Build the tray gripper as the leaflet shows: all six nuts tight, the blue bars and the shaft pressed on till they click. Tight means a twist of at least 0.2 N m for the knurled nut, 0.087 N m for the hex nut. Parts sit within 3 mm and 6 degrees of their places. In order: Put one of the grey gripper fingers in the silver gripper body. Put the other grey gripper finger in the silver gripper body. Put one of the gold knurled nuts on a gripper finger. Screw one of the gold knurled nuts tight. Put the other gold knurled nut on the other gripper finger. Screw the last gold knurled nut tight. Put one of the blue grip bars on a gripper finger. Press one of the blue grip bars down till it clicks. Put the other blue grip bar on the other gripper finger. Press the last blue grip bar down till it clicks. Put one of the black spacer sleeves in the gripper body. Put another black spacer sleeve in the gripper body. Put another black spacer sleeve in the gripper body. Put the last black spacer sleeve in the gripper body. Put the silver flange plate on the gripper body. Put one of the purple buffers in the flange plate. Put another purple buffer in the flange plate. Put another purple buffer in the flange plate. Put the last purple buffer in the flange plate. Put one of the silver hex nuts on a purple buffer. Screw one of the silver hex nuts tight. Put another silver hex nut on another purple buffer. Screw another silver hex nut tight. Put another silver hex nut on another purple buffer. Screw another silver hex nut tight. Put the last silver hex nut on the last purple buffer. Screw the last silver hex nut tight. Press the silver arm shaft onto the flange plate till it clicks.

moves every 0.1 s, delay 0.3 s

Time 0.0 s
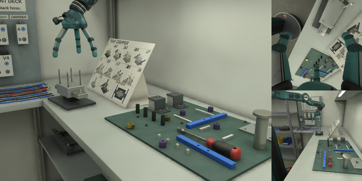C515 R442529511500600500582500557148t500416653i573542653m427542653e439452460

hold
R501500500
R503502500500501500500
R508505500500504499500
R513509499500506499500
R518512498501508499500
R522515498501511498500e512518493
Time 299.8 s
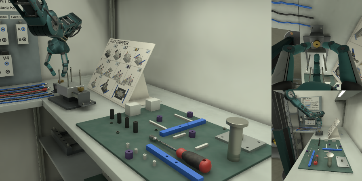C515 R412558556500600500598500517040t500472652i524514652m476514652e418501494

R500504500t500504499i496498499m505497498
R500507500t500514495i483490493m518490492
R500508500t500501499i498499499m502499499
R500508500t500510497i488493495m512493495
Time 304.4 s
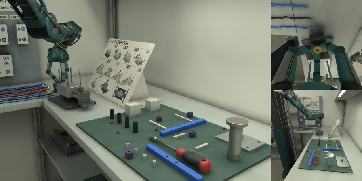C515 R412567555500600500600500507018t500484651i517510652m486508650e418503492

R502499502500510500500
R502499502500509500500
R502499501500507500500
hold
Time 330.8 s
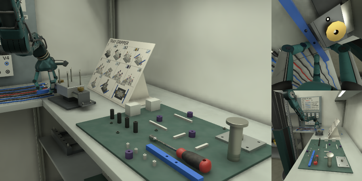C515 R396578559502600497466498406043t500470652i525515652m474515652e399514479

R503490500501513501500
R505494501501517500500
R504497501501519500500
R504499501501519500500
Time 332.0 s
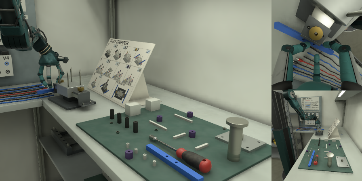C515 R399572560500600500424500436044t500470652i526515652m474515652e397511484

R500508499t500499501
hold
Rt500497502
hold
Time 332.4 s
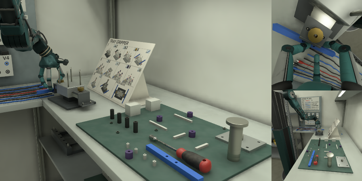C515 R399575560500600500423500436043t500471651i526515652m474515652e397510484

Rt500496502
hold
Rt500495502
R499506499t500495502
R499497499t500494503
R499486499
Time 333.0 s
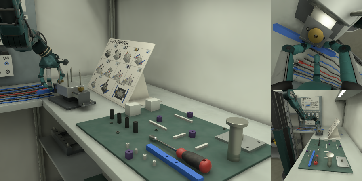C515 R400575560501600501423501437043t500472651i526515652m474515652e397510484

R500469500t500497501
R501457500t500502499
R504448497500501500500t500503498
R508447493500503500500t500503499
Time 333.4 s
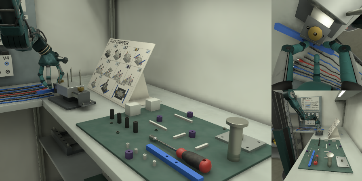C515 R399571560500600500423500436046t500466654i526515652m474515652e397511484

R520456483499506500500
R532470473499510500500
R540482465499512500500
R543488461499513500500
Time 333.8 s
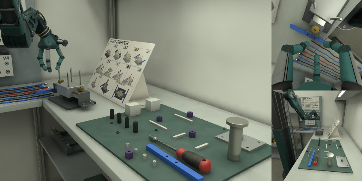C515 R402550558500600501421500439044t500469653i526515652m474515652e398510484

R544494458499514500500
R543498458499514499500
R543500459499514499500
R543500460499514500500
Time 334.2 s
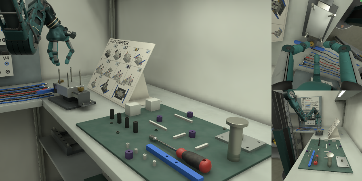C515 R418542544500600501412500453044t500470653i526515652m474515652e404515478

R543501459499514500500
R543501459499514500500
R544502460499514499500
R545502462499514499500
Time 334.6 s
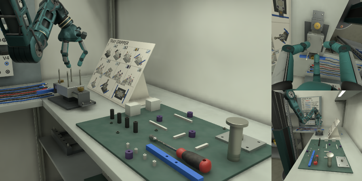C515 R435542526499600501404500472044t500470653i526515652m474515652e410521468

R546504464500514499500
R547505466500515500500
R548508467499515500500
R549509469499514499500
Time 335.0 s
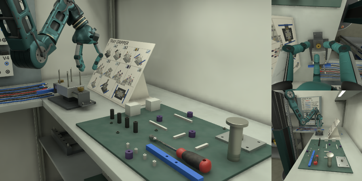C515 R453543510500600500400500491044t500470653i526515652m474515652e416524459

R550510471499514499500
R551510473500514499500
R552511474500514499500
R551512474499514499500
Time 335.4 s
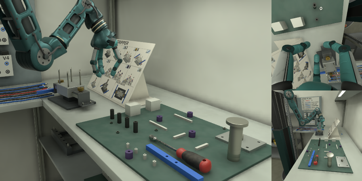C515 R473546496499600500401499512044t500470653i526515652m474515652e422524454

R551512474499515499500
R551512473500515499500
R550512471500516499500
R547511468500517499500
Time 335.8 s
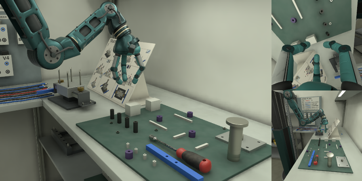C515 R494551485499600500405499532044t500470653i526515652m474515652e431523453

R541510465500518499500
R535509463500519499500
R527508461500520499500
R519506460500520499500
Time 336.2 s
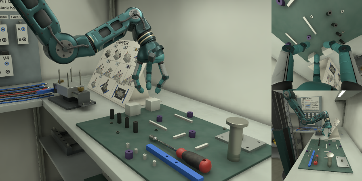C515 R514556472499600500415499553044t500470653i526515652m474515652e443518452

R511505459499520499500
R507503460499519499500
R504503460499519500500
R502503460500520500500
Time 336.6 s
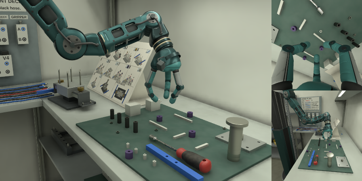C515 R524559455499600501434499575044t500470653i526515652m474515652e451515448

R500503461500520500500
R499503460499520500500
R500503460499520500500
R500502461500520500500
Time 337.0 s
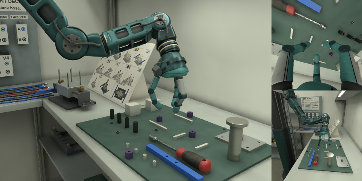C515 R526560439500600501458499591044t500470653i526515652m474515652e454514442

R499502461500519500500
R499503461500519500500
R499503463500520500500
R500502464500520500500
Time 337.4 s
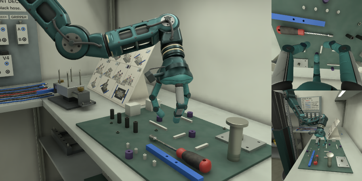C515 R525561422500600501485499599044t500470653i526515652m474515652e457512436

R500503467500520500500
R500503469500519500500
R500503473500519500500
R501503476500520500500
